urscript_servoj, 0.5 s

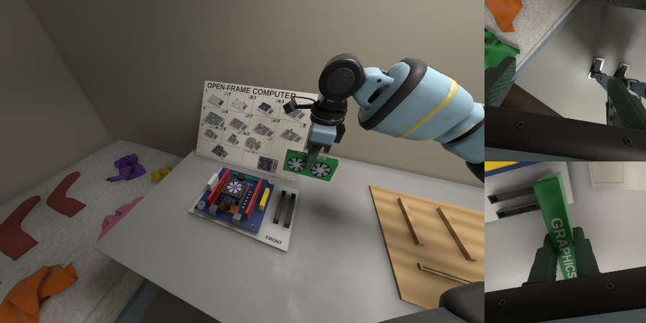R joints 124 48 -76 102 95 -105 -3, 516 -253 155, -1 0 -100, 85 -53 -1, 20. L joints 129 94 -88 124 -85 98 -150, 358 460 103, -1 0 -100, 0 -100 0, 110. Torso joints 336. Base. Camera 220 -14 444, 74 -13 -66, -17 -99 0
servoj([2.1605, 0.8293, -1.3270, 1.7739, 1.6534, -1.8335, -0.0583]) # right
rq_move(210) # right
servoj([2.2480, 1.6472, -1.5401, 2.1631, -1.4887, 1.7051, -2.6203]) # left
rq_move(0) # left
set_torso([0.336])
set_base([0.000, 0.000, 0.0000])

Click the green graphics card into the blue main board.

servoj([2.2467, 0.4720, -1.4167, 1.4236, 1.6475, -1.7918, -0.0498]) # right
rq_move(230) # right
servoj([2.2501, 1.6483, -1.5377, 2.1631, -1.4860, 1.7075, -2.6212]) # left
set_torso([0.334])
